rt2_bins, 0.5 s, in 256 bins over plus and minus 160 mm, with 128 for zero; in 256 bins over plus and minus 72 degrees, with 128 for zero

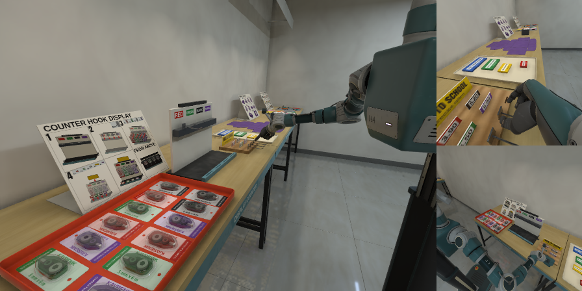R 383 -744 67, 64 -17 -75, -26 -97 0, 19, tips 15 23 125, 15 71 126, 6 43 74, -10 40 66, -21 39 59. Base. Camera 400 585 400, 16 -94 -28, -98 -18 2

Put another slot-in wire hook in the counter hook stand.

0 138 127 117 127 128 129 204 128 128 128 128 128 128 128 128 128 128 128 128 128 128 128 128 128 128
